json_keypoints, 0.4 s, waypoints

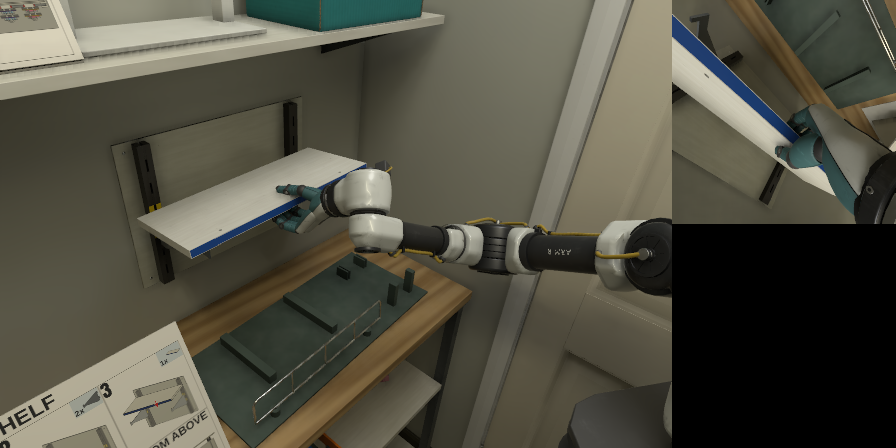R 481 -617 389, 70 -71 11, 0 -16 -99, 10, tips 15 41 124, 20 66 125, 4 66 125, -13 64 121, -27 62 109. Base. Camera 559 199 830, -19 -83 -53, -98 20 4
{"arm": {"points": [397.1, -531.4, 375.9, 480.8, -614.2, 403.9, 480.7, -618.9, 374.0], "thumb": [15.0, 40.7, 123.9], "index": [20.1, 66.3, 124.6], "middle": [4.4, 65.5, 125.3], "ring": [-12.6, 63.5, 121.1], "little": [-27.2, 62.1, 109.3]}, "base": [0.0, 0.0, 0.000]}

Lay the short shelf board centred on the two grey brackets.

{"arm": {"points": [396.3, -584.6, 366.8, 479.8, -667.9, 390.8, 479.9, -671.1, 371.1], "thumb": [16.4, 79.3, 99.9], "index": [20.0, 46.0, 117.9], "middle": [4.7, 51.0, 119.7], "ring": [-12.2, 59.2, 120.0], "little": [-27.3, 62.1, 109.3]}, "base": [-0.5, -0.4, 0.001]}
